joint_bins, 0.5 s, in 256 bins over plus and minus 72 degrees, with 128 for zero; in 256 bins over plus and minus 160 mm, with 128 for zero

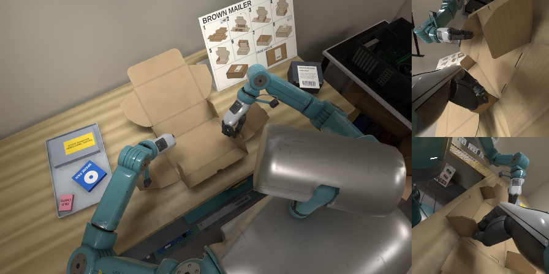R joints 59 33 -38 103 88 -93 -33, 451 -120 66, -17 1 -99, 1 100 1, 0, tips 16 40 124, 21 51 126, 7 52 124. L joints 62 44 -53 112 63 -55 -47, 559 119 65, 58 -1 -81, 1 100 -1, 0, tips 15 -38 124, 21 -49 125, 8 -50 124. Torso joints 209. Base. Camera 82 218 913, 42 -25 -87, -53 -85 -1

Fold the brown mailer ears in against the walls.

130 126 127 122 128 127 126 0 128 128 128 128 128 128 128 127 128 128 129 128 130 129 125 131 0 128 128 128 128 128 128 128 128 128 128 128 128 128
